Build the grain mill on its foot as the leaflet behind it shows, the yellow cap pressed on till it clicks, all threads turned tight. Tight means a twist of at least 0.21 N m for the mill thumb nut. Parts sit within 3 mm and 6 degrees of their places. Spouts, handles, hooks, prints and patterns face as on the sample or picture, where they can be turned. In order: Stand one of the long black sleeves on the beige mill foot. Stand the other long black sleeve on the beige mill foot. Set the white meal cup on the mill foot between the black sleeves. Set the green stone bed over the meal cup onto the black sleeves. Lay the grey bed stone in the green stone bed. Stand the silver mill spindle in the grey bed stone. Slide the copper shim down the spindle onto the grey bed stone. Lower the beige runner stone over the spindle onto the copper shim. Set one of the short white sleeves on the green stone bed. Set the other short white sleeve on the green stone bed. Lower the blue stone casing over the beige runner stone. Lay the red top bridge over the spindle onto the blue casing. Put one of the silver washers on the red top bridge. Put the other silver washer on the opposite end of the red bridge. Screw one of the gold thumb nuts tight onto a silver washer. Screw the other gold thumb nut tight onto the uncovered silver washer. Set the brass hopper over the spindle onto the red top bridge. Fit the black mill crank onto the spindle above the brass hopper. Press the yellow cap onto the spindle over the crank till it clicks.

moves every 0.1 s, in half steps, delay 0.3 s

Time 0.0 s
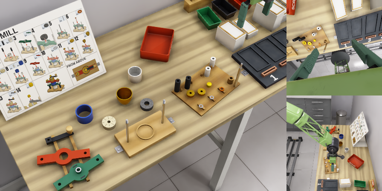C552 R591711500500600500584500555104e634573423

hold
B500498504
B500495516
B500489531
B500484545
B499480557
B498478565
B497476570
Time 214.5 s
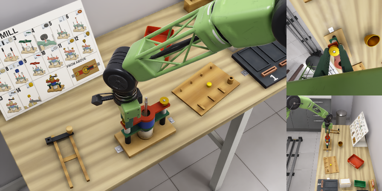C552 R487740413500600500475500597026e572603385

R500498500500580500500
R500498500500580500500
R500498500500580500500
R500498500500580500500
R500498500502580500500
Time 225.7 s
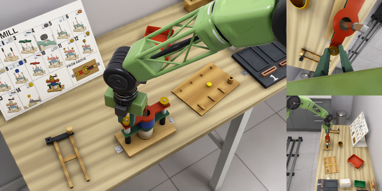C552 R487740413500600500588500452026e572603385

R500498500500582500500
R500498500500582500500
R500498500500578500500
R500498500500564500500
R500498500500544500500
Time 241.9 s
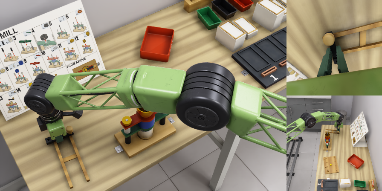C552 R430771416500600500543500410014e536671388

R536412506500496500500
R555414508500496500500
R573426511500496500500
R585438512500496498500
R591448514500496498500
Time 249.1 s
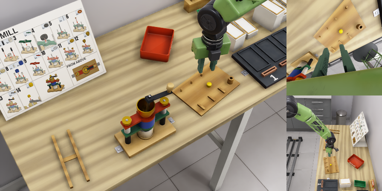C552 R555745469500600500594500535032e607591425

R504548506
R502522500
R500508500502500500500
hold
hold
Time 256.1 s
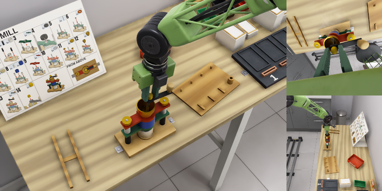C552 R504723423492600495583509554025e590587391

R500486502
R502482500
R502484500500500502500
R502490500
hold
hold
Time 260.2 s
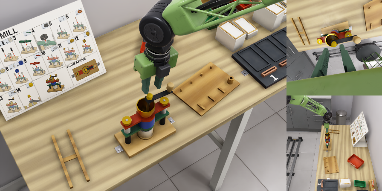C552 R505714424491599495583510554032e595582389

R502430502505500490513
R504438502505500492500
R502456502504500494500
R500478502502500496500
hold
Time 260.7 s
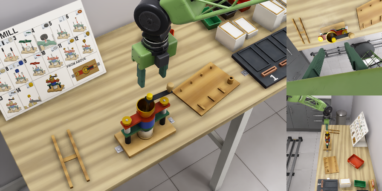C552 R505699424498600499584502555060e599579385

R500500500
hold
hold
hold
hold
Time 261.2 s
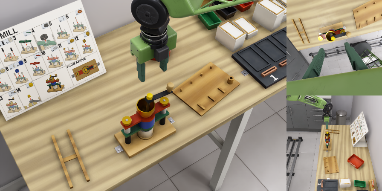C552 R505696424500600500584500555060e599578385

hold
hold
hold
hold
hold
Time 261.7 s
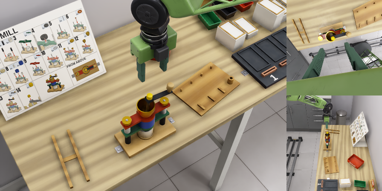C552 R505696424500600500584500555060e599578385

done
